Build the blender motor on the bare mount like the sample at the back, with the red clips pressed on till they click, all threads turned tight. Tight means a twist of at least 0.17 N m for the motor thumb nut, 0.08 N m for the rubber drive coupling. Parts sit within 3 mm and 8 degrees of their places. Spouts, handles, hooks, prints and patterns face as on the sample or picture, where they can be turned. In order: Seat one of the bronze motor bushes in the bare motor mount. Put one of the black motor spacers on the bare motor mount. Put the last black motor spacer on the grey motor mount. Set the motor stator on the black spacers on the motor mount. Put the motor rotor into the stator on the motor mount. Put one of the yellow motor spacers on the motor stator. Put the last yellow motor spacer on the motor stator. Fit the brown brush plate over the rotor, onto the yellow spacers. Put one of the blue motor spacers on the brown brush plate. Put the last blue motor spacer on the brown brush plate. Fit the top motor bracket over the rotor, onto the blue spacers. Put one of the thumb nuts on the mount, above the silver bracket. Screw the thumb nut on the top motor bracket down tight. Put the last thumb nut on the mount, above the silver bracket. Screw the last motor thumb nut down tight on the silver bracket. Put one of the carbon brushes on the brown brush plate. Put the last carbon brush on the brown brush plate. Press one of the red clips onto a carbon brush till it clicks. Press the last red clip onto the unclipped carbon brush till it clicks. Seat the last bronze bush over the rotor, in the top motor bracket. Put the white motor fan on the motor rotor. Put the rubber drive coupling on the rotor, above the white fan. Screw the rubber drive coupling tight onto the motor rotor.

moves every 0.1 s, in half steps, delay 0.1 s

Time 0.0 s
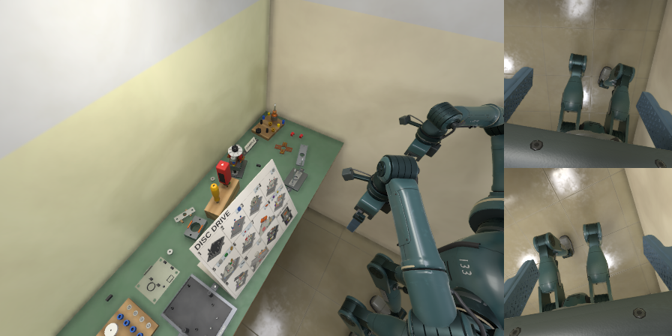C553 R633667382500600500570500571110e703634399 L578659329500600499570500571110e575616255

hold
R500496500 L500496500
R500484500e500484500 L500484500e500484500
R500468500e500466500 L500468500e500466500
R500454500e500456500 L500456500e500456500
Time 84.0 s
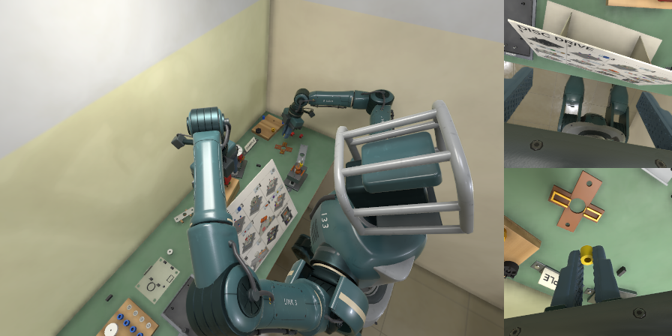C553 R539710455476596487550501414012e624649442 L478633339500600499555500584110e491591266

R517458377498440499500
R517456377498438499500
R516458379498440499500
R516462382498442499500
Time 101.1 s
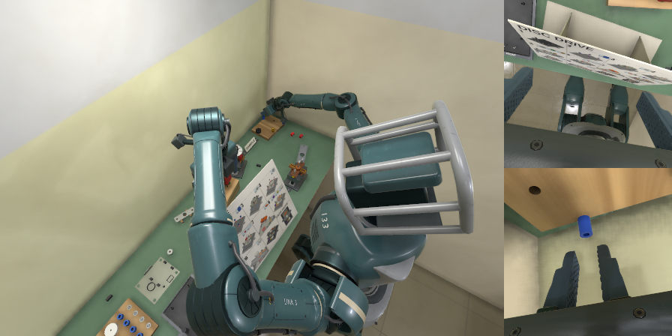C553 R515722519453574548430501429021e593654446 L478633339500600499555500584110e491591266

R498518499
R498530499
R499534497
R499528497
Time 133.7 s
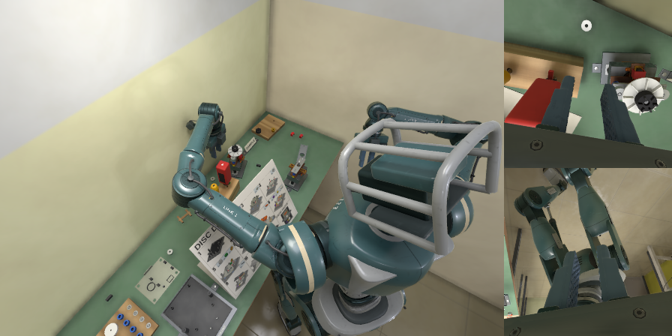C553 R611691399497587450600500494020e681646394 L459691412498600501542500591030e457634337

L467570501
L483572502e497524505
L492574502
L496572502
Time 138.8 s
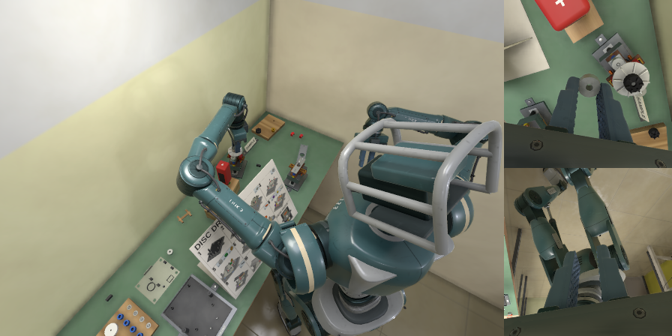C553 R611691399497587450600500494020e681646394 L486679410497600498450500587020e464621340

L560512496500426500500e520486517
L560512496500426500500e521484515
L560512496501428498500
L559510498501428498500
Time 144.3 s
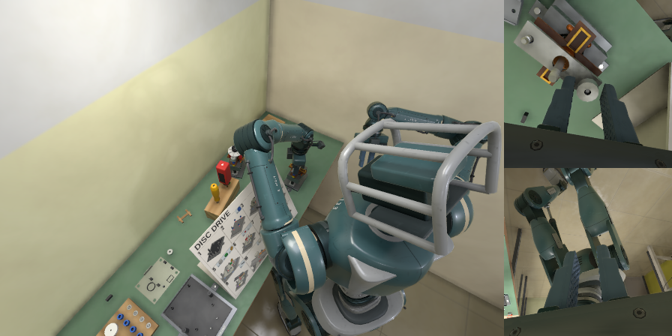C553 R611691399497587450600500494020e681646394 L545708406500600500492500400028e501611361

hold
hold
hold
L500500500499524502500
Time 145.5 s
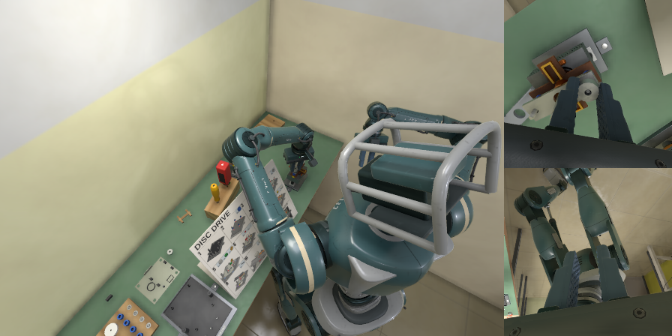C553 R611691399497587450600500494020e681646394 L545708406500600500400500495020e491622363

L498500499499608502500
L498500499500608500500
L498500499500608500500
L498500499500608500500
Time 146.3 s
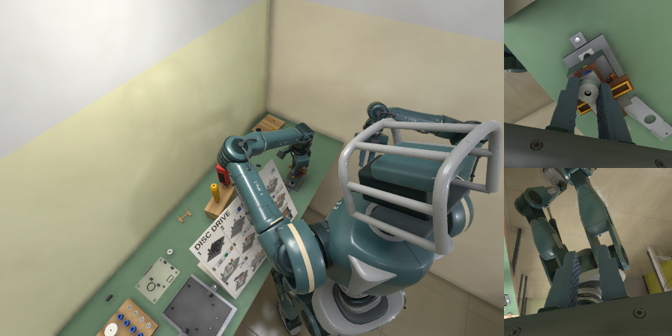C553 R611691399497587450600500494020e681646394 L545708406500600500500500600020e486631364

L499500497499608502500e496514502
L499500497499608502500
L499500497499608502500
L499500497499608502500
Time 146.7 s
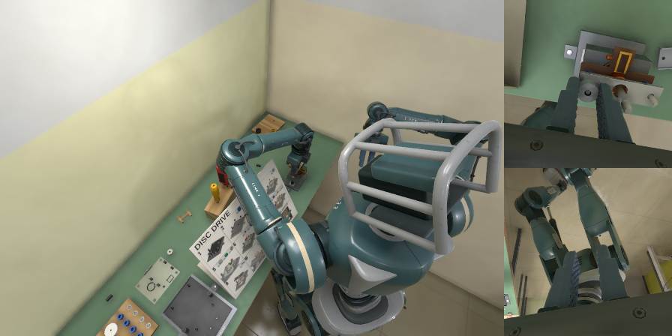C553 R611691399497587450600500494020e681645394 L545708406500600500573500569019e484635364

L499500497499608502500e497510501
L499500497497608501500
L499500497499606502500
L499500497499606502500
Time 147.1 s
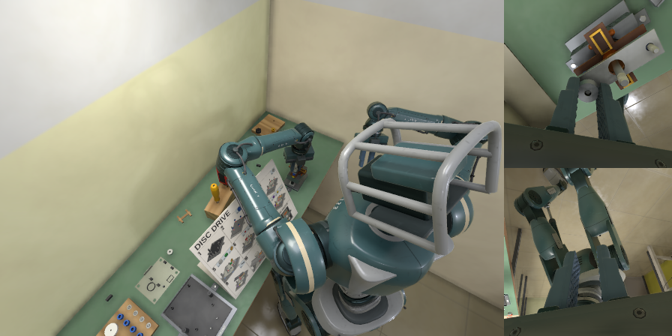C553 R611691399497587450600500494020e681646394 L545708406500600500600500495019e484638365

L499500497499608502500e497508501
L499500497499584502500
L498500496499542502500
hold
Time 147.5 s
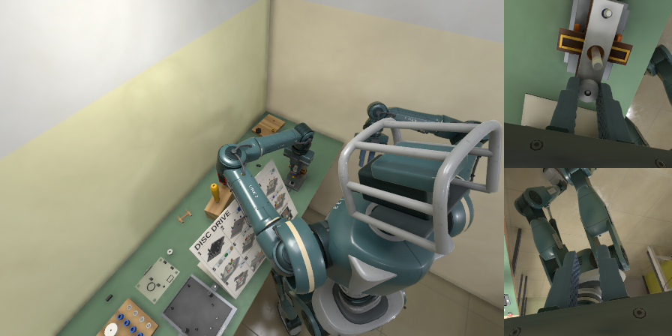C553 R611691399497587450600500494020e681645394 L545708406500600500581500441019e483640365

hold
L498500496500498500510
L499500497500498500509
L500500500
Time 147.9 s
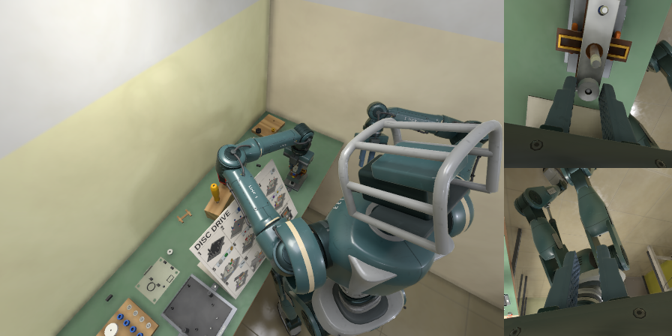C553 R611691399497587450600500494020e681645394 L544708405500600500580500441028e483640364

hold
L500500500499492502500
L500500500500454500500
L502500501500412500500e505484499
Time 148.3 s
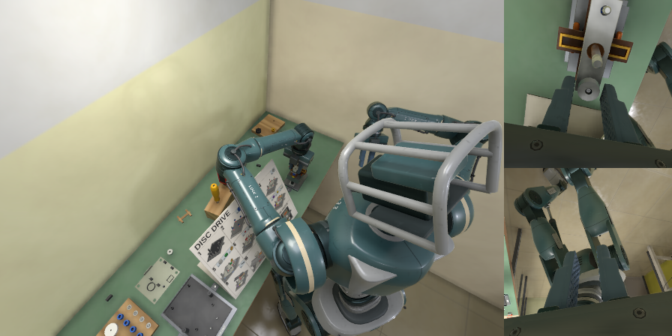C553 R611691399497587450600500494020e681645394 L545708406500600500588500453028e483639365

L500500500500394500500
L502498501500390500500
L500500500500390500500
L499500502500390500500
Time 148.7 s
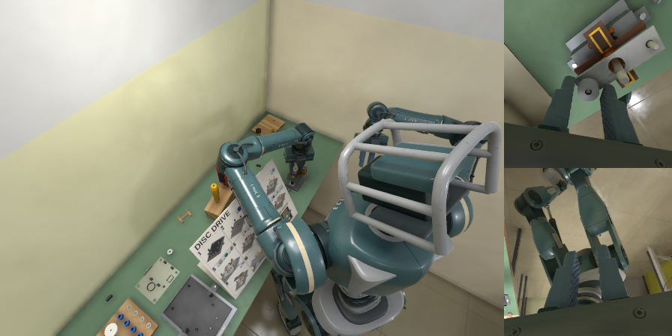C553 R611691399497587450600500494020e681646394 L545708406499600499595501532028e484636365

L500500500501390498500e504482498
L500500500501390498500
L500500500500390500500
L500500500500388500500
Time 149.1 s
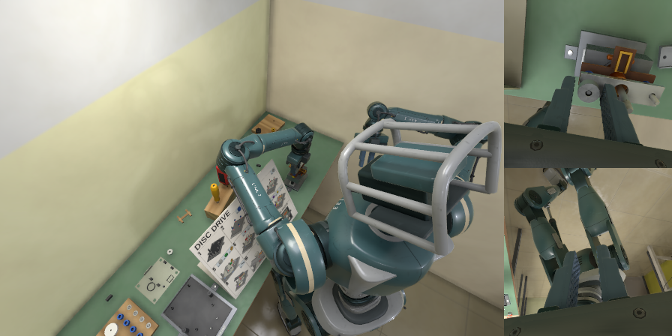C553 R611691399497587450600500494020e681646394 L545708406500600499541501591028e485633364

L500500500500390500500e508480498
L500500500500390500500
L502498501500390500500
L500500500500390500500
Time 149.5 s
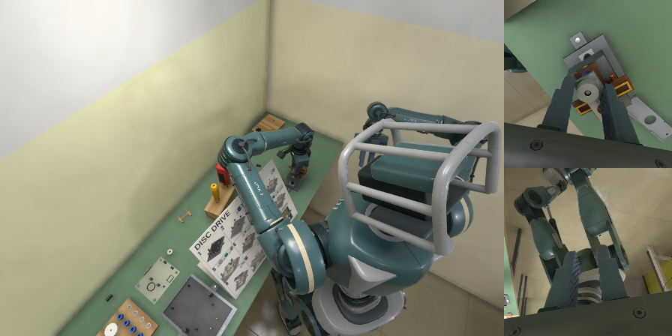C553 R611691399497587450600500494020e681646394 L545708406500600499460501592028e487629364

L500500500501390498500e511476497
L500500500500390500500
L500498500500390500500
L500500500500388500500
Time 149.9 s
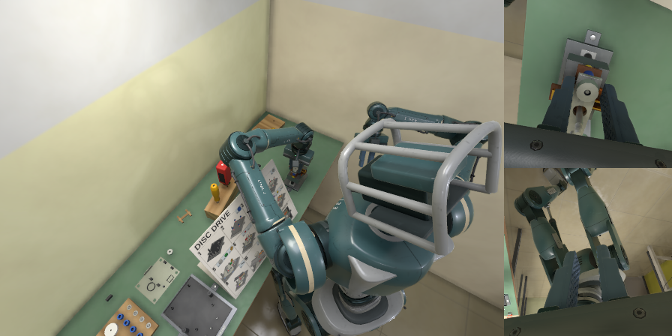C553 R611691399497587450600500494020e681646394 L545708406500600499405500532028e490624363

L500500500500390500500
L500500500500390500500
L500500500500390500500e522470494
L500500500500390500500
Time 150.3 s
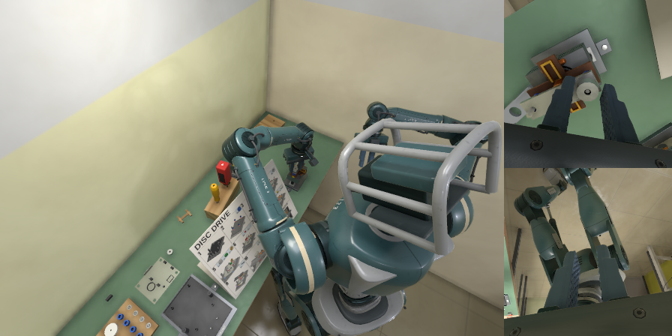C553 R611691399497587450600500494020e681646394 L545708406500600499413500451028e493619362

L500498500500390500500
L500500500500390500500
L500500500500390500500
L500500500500398500500
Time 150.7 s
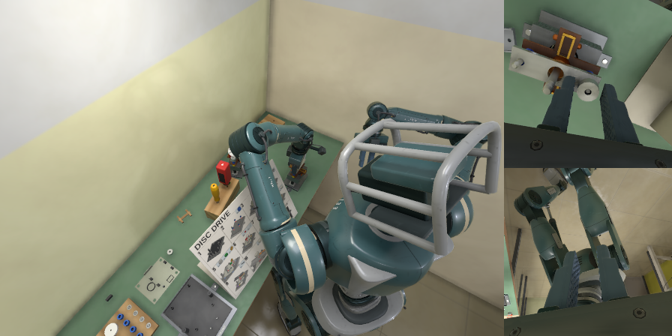C553 R611691399497587450600500494020e681646394 L545708406500600500477500403028e498613361

L500500500500436500500
hold
L500500500
hold
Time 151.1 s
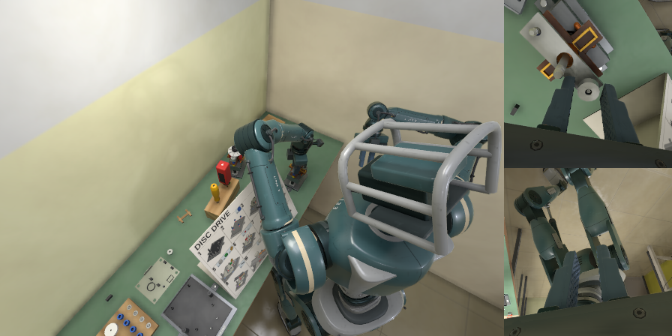C553 R611691399497587450600500494020e681646394 L545708406500600500506500400028e501611361

L501500498500500500472
L500500500
hold
hold
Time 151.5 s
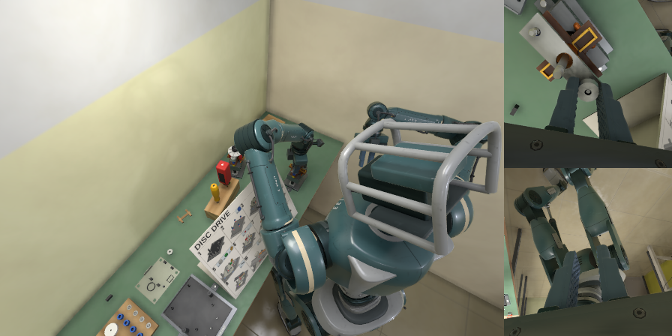C553 R611691399497587450600500494020e681646394 L545708406500600500506500400020e501611361

L500500500500508500500
L500500500500546500500
L500500500500588500500
L500500500500606500500
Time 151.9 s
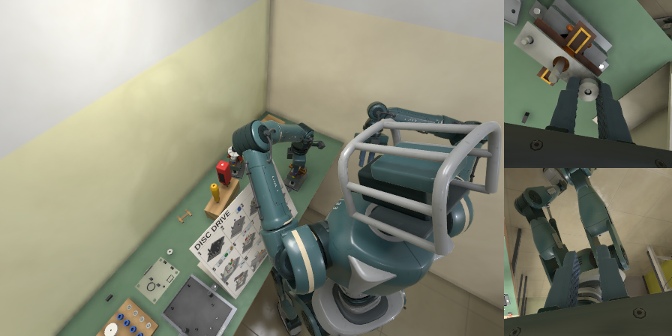C553 R611691399497587450600500494020e681646394 L545708406500600499472499404020e498614361

L500500500500610500500
L500500500500610500500
L500500500500610500500e484522504
L500500500500610500500
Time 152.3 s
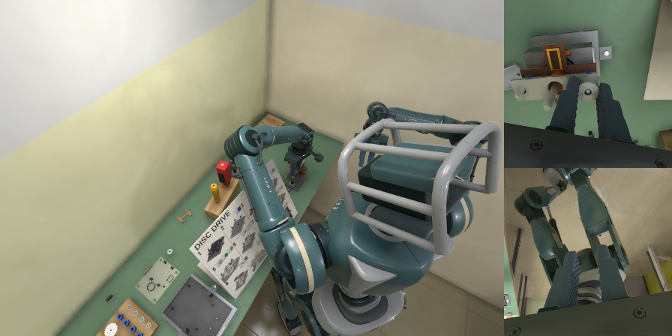C553 R611691399497587450600500494020e681646394 L545708406500600499410500456020e493620363

L500500500500610500500
L500500500500610500500
L498500499500610500500
L498500499500610500500
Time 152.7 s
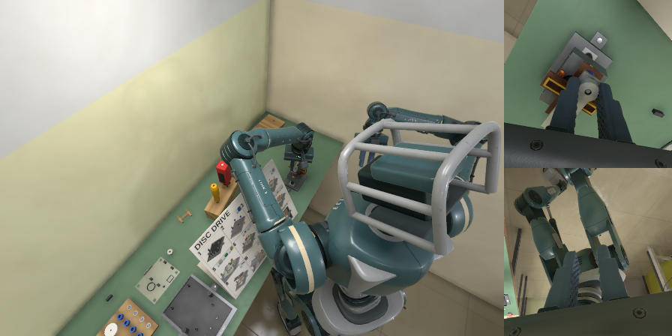C553 R611691399497587450600500494020e681646394 L545708406500600499407500536020e489625363

L498500499500610500500e492514502
L498500499500610500500
L498500499500610500500
L498500499500612500500
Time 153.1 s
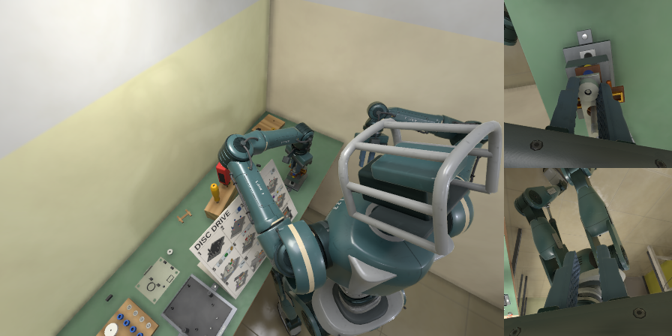C553 R611691399497587450600500494020e681646394 L545708406500600499464501593020e487630364

L498500499500612500500
L498500499500610500500
L498500499500610500500e495514501
L498500499502610501500
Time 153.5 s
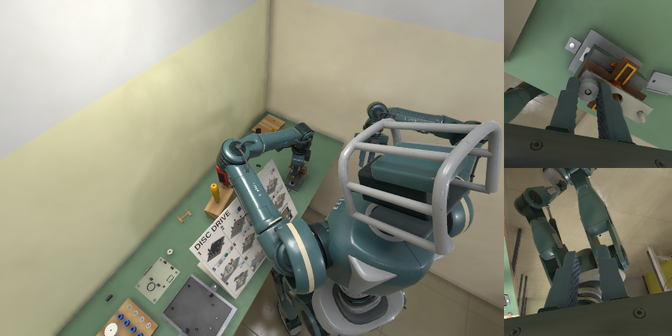C553 R611691399497587450600500494020e681646394 L545708406500600499545501589020e485634364

L498500499502610501500
L498500499500610500500
L498500499499610502500e497508501
L498500499499610502500
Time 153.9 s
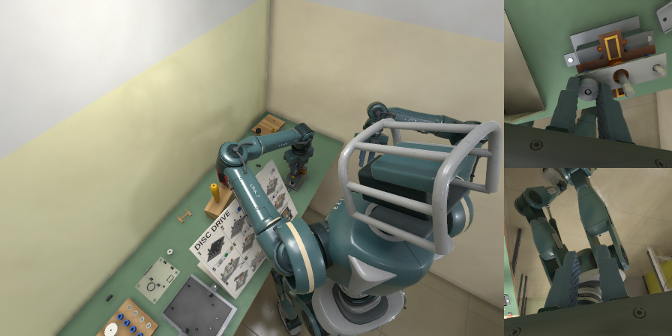C553 R611691399497587450600500494020e681645394 L545708406500600500596500527020e484637365

L498500499499610502500
L498500499500610500500
L500500500500604500500
L500500500499566502500
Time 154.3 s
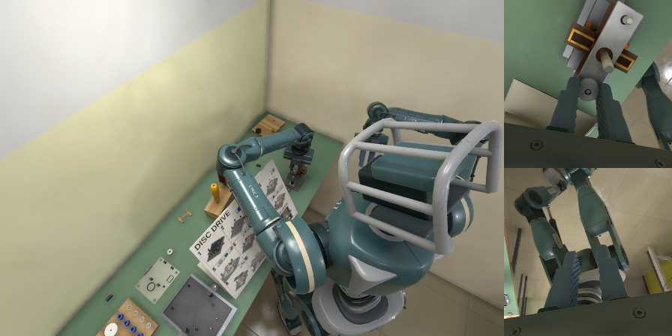C553 R611691399497587450600500494020e681645394 L545708406500600500586500449019e483640365

hold
hold
L500500500500500500500
hold
L500500500500500500510
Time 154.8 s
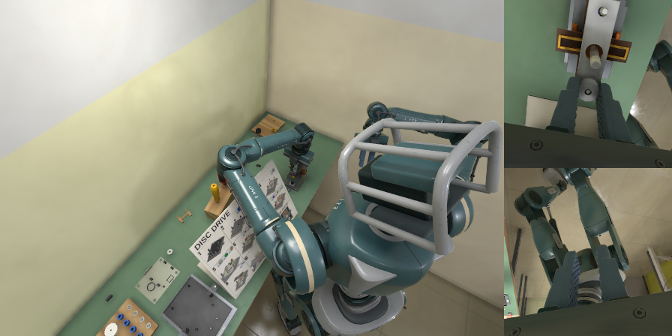C553 R611691399497587450600500494020e681645394 L545708406500600499581500441019e483640365

L500500500500500500509
hold
hold
L500500500500492500500e501492498
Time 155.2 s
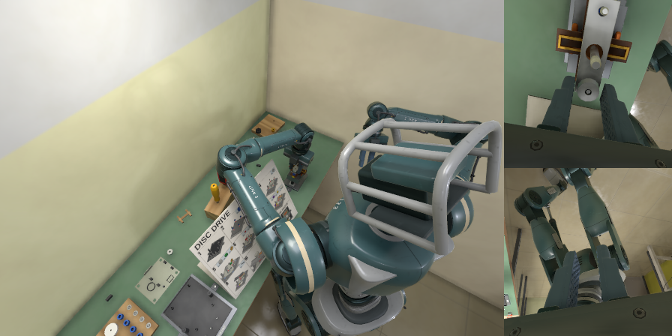C553 R611691399497587450600500494020e681645394 L545708406500600499581500441028e483640365

L500500500500454500500e501490498
L500500500500414500500
L500500500500394500500
L500500500500390500500e504482498
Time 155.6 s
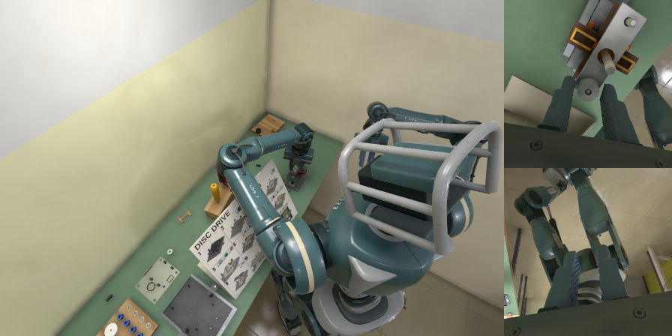C553 R611691399497587450600500494020e681646394 L545708406500600499600500491028e484638365

L500500500500390500500
L500500500500390500500
L500500500500388500500
L500500500500390500500
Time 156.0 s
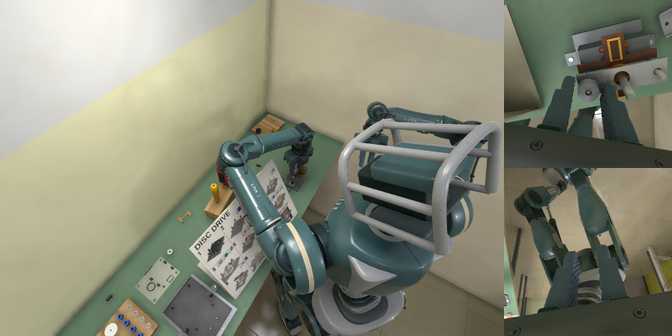C553 R611691399497587450600500494020e681646394 L545708406500600499574501567028e485635365

L500500500500390500500e505482499
L500500500500390500500
L500500500502390501500
L500500500502390501500
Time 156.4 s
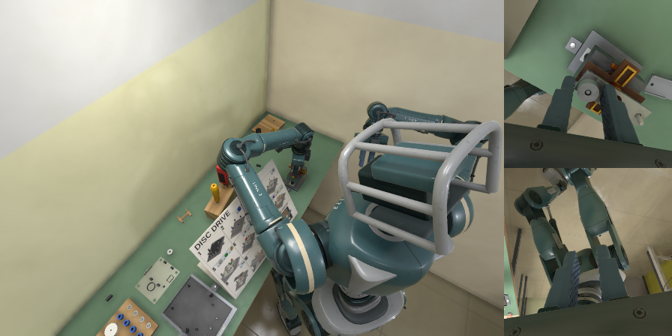C553 R611691399497587450600500494020e681645394 L545708406500600499500501600028e486632364

L500500500501388498500e509476496
L500500500501390498500
L500500500500390500500
L500500500500390500500
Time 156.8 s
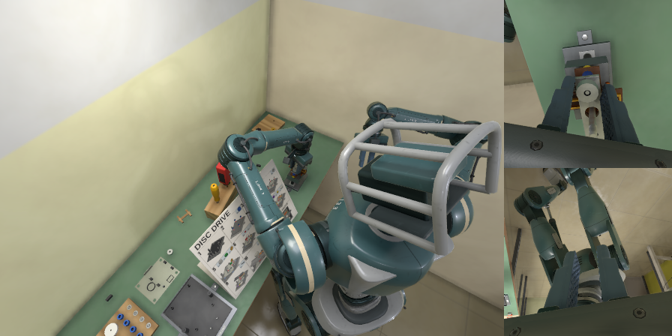C553 R611691399497587450600500494020e681646394 L545708406500600500426500568028e488627364

L500500500500390500500
L500500500500390500500
L500498500500390500500e516474496
L500498500500390500500
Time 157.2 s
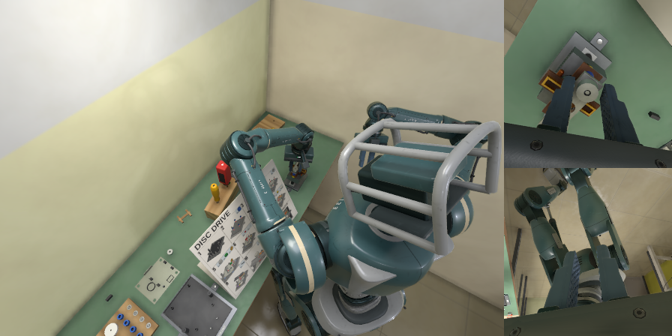C553 R611691399497587450600500494020e681646394 L545708406500600499400500491028e491623363

L500500500500388500500
L500500500500390500500
L500500500500390500500e524470495
L502500501501390498500
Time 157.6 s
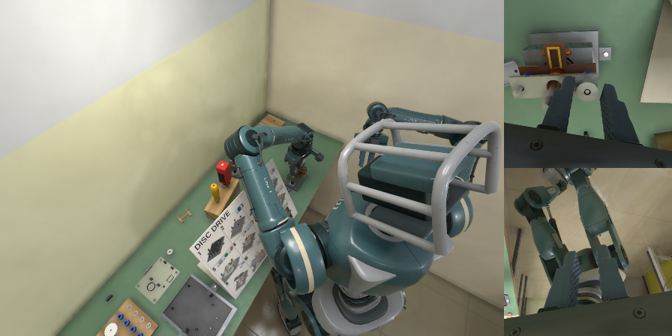C553 R611691399497587450600500494020e681646394 L545708406500600499440499420028e495617362

L502500501500390500500
L500500500500398500500
L500498500500436500500
hold
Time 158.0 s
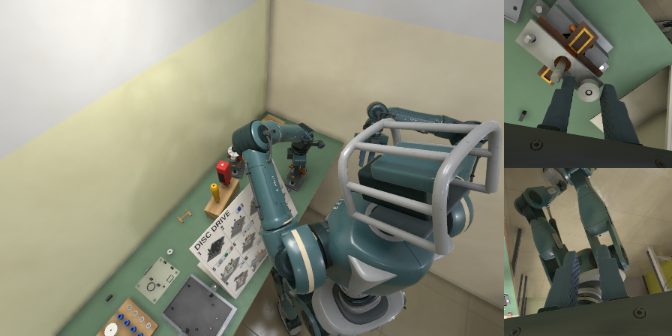C553 R611691399497587450600500494020e681646394 L545708406500600500504500400028e500612361

hold
hold
L500502500500500500472
hold
L500500500
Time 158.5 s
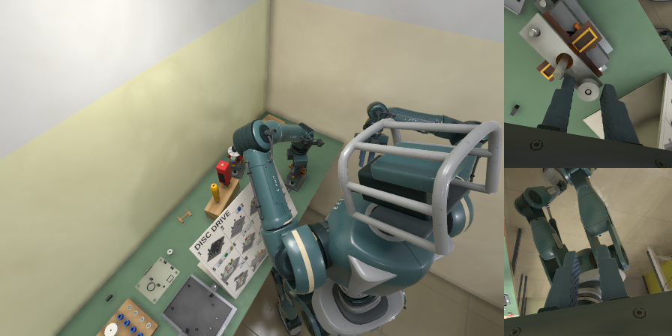C553 R611691399497587450600500494020e681646394 L545708406500600499506499400021e500612361

hold
hold
hold
L500500500500526500500
L500500500500570500500
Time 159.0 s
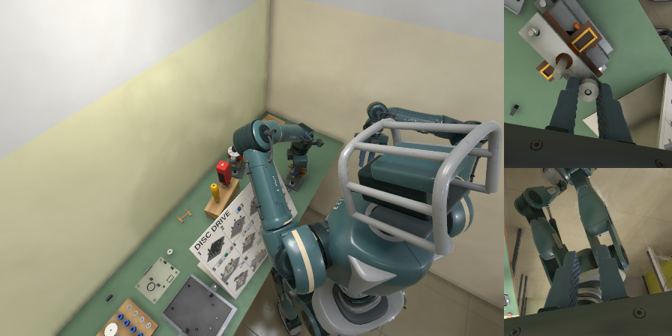C553 R611691399497587450600500494020e681646394 L545708406500600499503499400020e499613361

L500500500500600500500
L500500500500608500500
L500500500500610500500
L500500500500610500500
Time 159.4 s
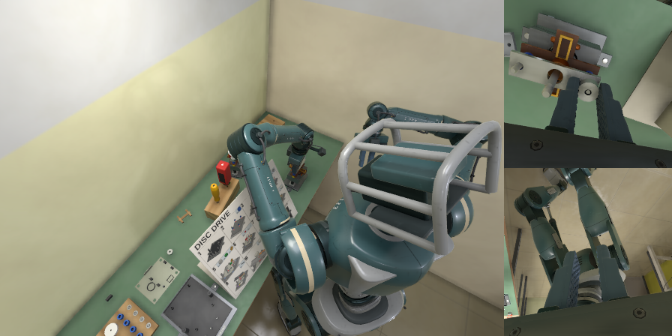C553 R611691399497587450600500494020e681646394 L545708406500600499436499423020e494619363

L500500500500610500500
L500500500500608500500e485520503
L500500500500610500500
L500500500500610500500
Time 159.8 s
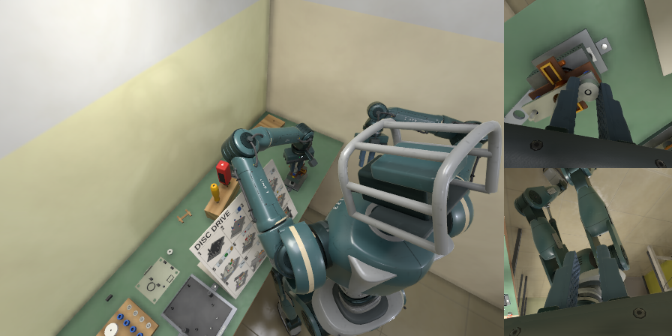C553 R611691399497587450600500494020e681646394 L545708406500600500400500495020e490624363

L498500499500610500500
L498500499500610500500
L500500500500612500500e492516502
L500500500499610502500
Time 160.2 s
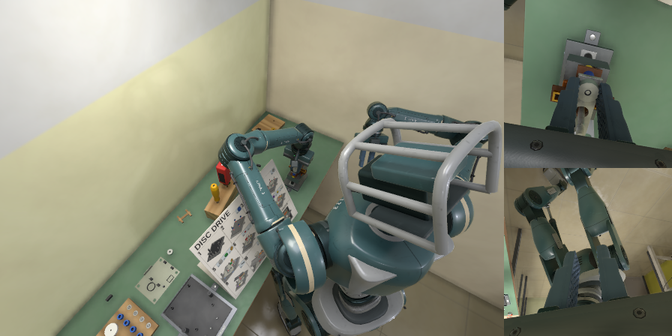C553 R611691399497587450600500494020e681645394 L545708406500600500429500571020e487629364

L500500500499610502500
L500500500500610500500
L500500500500610500500
L500500500500610500500
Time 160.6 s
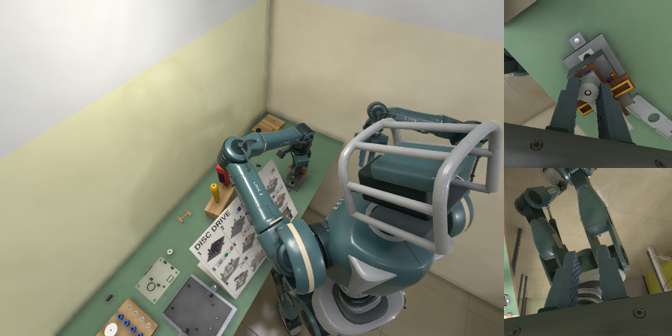C553 R611691399497587450600500494020e681645394 L545708406500600500505500600020e485633364

L500500500500610500500e496510500
L498500499500612500500
L498500499500612500500
L498500499500610500500
